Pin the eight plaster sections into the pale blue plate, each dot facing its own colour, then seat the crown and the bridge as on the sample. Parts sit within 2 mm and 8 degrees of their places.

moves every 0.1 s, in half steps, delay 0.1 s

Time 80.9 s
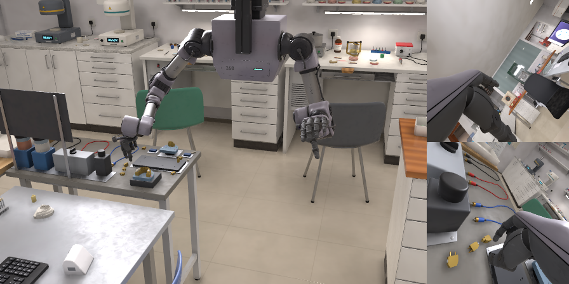C523 R397720723507600502451501587014t515526624i522566625m505544574r489540566l473538559e435647772 L578639565494557418542576550096t515512623i526395624m505394625r484394622l460398603e613671682

R481520522505482521500
R486522516504488515500
R493516507501494508500
hold
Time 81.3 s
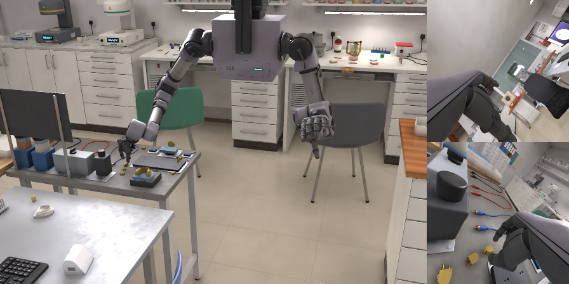C523 R393723727495600506442492581014t515526624i522566625m505544574r489540566l473538559e443651774 L578639565494557418542576550096t515512623i526395624m505394625r484394622l460398603e613671682

hold
R500500502
R500502502
R498510502
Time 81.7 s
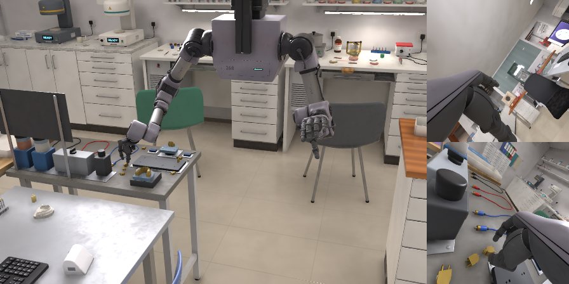C523 R392724728493600506442491581014t515526624i522566625m505544574r489540566l473538559e444652775 L578639565494557418542576550096t515512623i526395624m505394625r484394622l460398603e613671682

R498520500
R500522500
R500516502
R498512502
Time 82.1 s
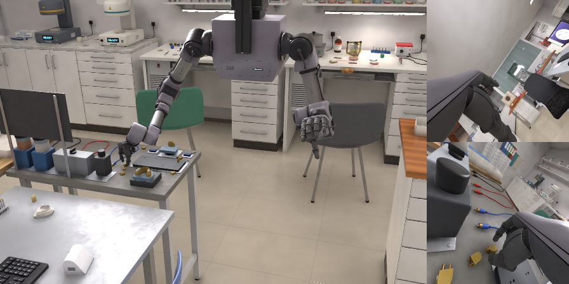C523 R392727728493600506442491581014t515526624i522566625m505544574r489540566l473538559e446654773 L578639565494557418542576550096t515512623i526395624m505394625r484394622l460398603e613671682

R498510500
R500508500
hold
hold
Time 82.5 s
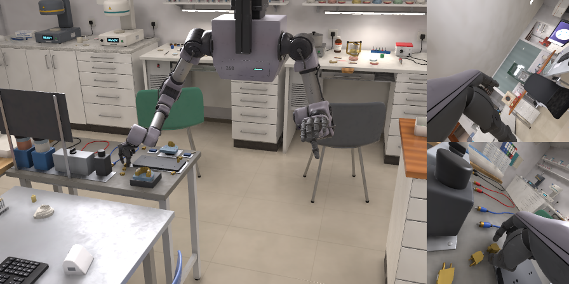C523 R392729728493600506442491581014t515526624i522566625m505544574r489540566l473538559e447655772 L578639565494557418542576550096t515512623i526395624m505394625r484394622l460398603e613671682

Rt500502500i500499500
Rt500505500i500496500
hold
Rt500505500i500496500
Rt500504500i500496500
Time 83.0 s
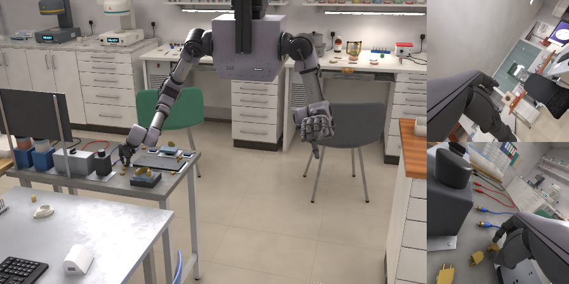C523 R392729728493600506442491581008t515531624i522563625m505544574r489540566l473538559e447655773 L578639565494557418542576550096t515512623i526395624m505394625r484394622l460398603e613671682

Rt500504500i500496500
Rt500502499i500498499
Rt500504499i500497499m500500498r500500498l500500498
Rt501506499i500495499m500500497r500500497
R496498501m500500497r500500497l500500497
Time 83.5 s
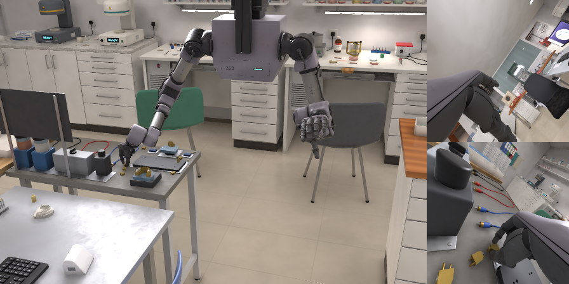C523 R392729728493600506442491581005t515532624i522561625m505544574r489540566l473538559e447655773 L578639565494557418542576550096t515512623i526395624m505394625r484394622l460398603e613671682

R490498501m500500497r500500497
R486500500m500500497r500501498l500501498
R484504500r500501498
R490504501t500505499i500496499
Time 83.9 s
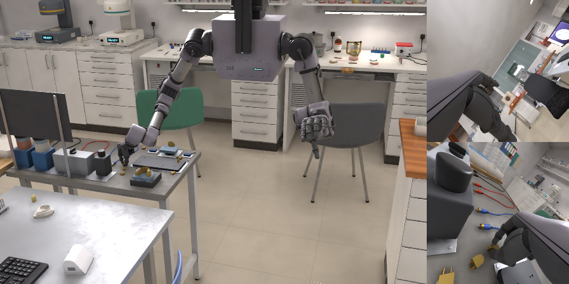C523 R390729728493600506442491581002t515535625i522559625m505544569r489540562l473538556e446654772 L578639565494557418542576550096t515512623i526395624m505394625r484394622l460398603e613671682

hold
hold
hold
R500500500
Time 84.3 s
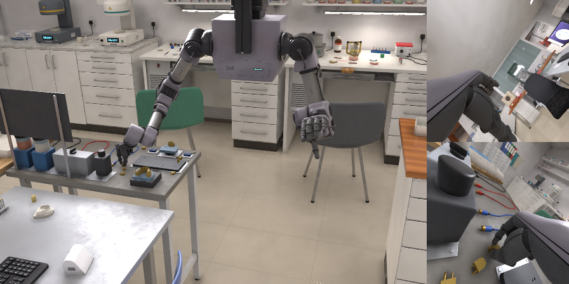C523 R389729728493600506442491581001t514535625i521558625m505544568r488541561l473539555e445654772 L578639565494557418542576550096t515512623i526395624m505394625r484394622l460398603e613671682

hold
hold
hold
R500500500
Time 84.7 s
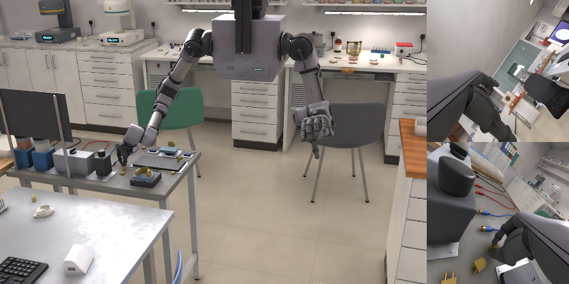C523 R389728728493600506442491581000t514535624i521558625m505544568r488541560l473539555e445654772 L578639565494557418542576550096t515512623i526395624m505394625r484394622l460398603e613671682

hold
hold
hold
hold
Rt501502499i500499499
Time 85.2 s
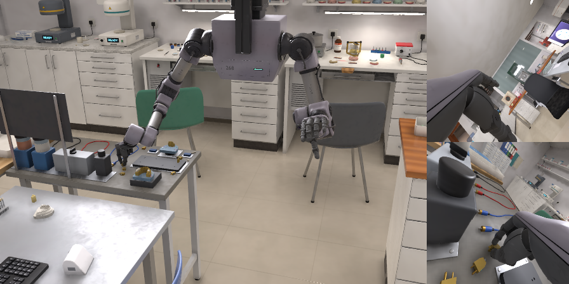C523 R389728728493600506442491581000t514536624i521558625m505544568r488541560l473539555e445654772 L578639565494557418542576550096t515512623i526395624m505394625r484394622l460398603e613671682

Rt500499500i500501500
hold
Rt500499500
Rt500499500i500501500
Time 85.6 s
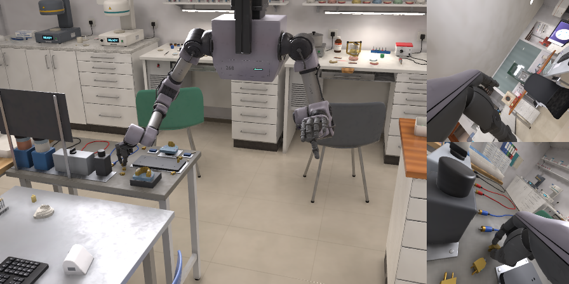C523 R389728728493600506442491581001t514535624i521558625m505544568r488541560l473539555e445654772 L578639565494557418542576550096t515512623i526395624m505394625r484394622l460398603e613671682

Rt500498500i500502500
Rt500495500i500506500
Rt501492500i501510500m500500503r500499503l500499502
Rt501494500i501507500m500500504r500499504l500499503
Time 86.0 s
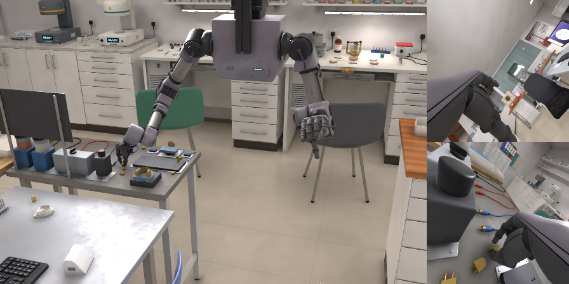C523 R389728728493600506442491581005t514532624i522561625m505544568r488541560l473539555e445654772 L578639565494557418542576550096t515512623i526395624m505394625r484394622l460398603e613671682

Ri500502501m500500504r500500504l500499503
Rm500500503
Ri500499500r500500502l500500501
Rl500500501
hold
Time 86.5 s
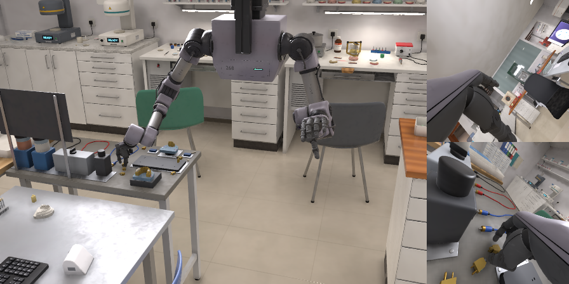C523 R389728728493600506442491581013t515526624i522566625m505543574r489540566l473538559e445654772 L578639565494557418542576550096t515512623i526395624m505394625r484394622l460398603e613671682

hold
R500488502
R500478502500498500500
R500476504500490500500
R500482502499482496500
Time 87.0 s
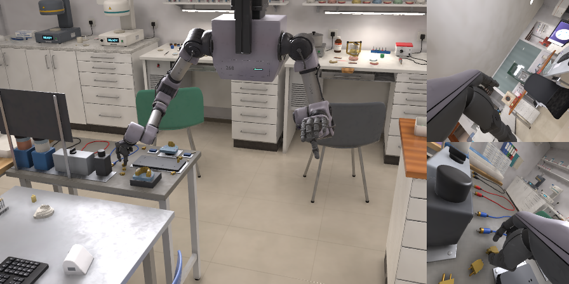C523 R389726728493600506441491580014t515526624i522567625m505543574r489540566l473538559e443652773 L578639565494557418542576550096t515512623i526395624m505394625r484394622l460398603e613671682

R500486504497474494500
R500488504495470493500
R503494506495468491500
R505502509495470491500
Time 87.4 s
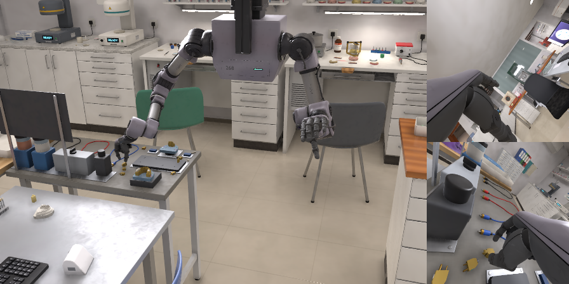C523 R389723729496600502427495568014t515526624i522567625m505543574r489540566l473538559e439644780 L578639565494557418542576550096t515512623i526395624m505394625r484394622l460398603e613671682

R503510506497476494500
R501514504499484496500
R502510500498492498500
hold
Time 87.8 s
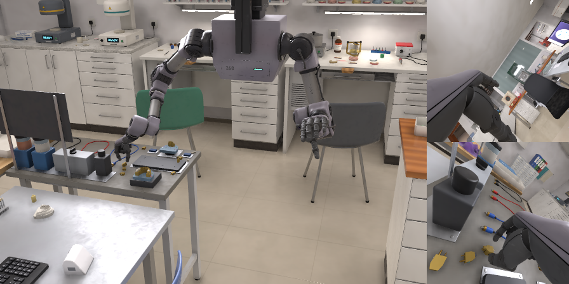C523 R390725730500600501417500556014t515526624i522567625m505543574r489540566l473538559e437639784 L578639565494557418542576550096t515512623i526395624m505394625r484394622l460398603e613671682

hold
hold
R500512500
R500522500500498500500
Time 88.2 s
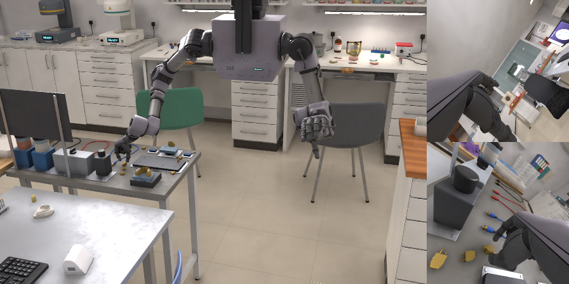C523 R390725730500600500417500555014t515526624i522567625m505543574r489540566l473538559e437638784 L578639565494557418542576550096t515512623i526395624m505394625r484394622l460398603e613671682

R500522500
R500516500500498500500
R500512500
R500512500
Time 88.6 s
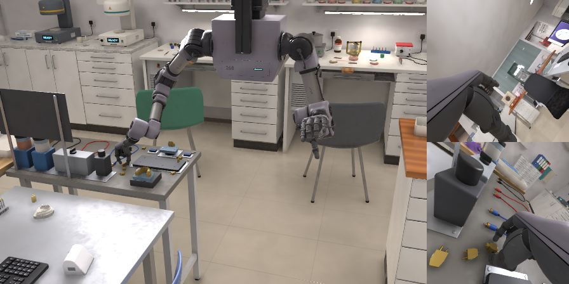C523 R390729730501600500416500554014t515526624i522567625m505543574r489540566l473538559e441642783 L578639565494557418542576550096t515512623i526395624m505394625r484394622l460398603e613671682

hold
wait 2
Rt501502500i500499500
Rt501505500i500496500
hold
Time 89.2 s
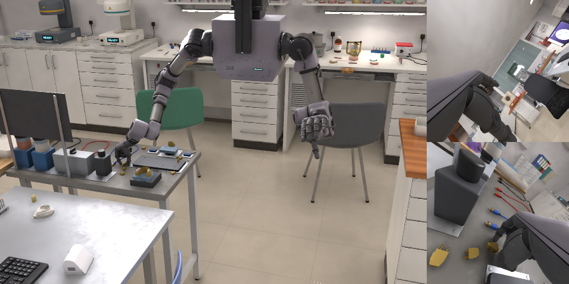C523 R390730730500600500416500554014t514526624i522566625m505543574r489540566l473538559e442644783 L578639565494557418542576550096t515512623i526395624m505394625r484394622l460398603e613671682

Rt501506500i500496500
Rt501506499i500496500
R500504502t501507499i500496500
Ri500496500
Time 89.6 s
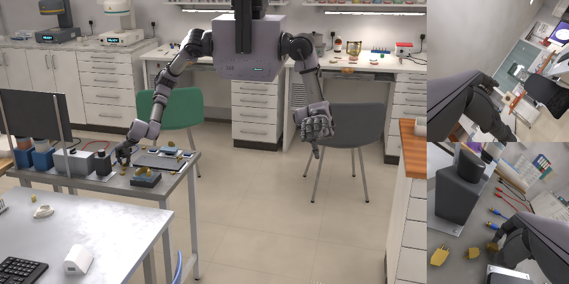C523 R390730730501600500416501554007t515530625i522561625m505543574r489540566l473538559e442643783 L578639565494557418542576550096t515512623i526395624m505394625r484394622l460398603e613671682

Rt500502500i500499500
Rt501506498i500495498m500500499r500500498l500500499
Rt501507498i500494498m500500497r500500497l500500497
Rt501508498i500493498r500500497
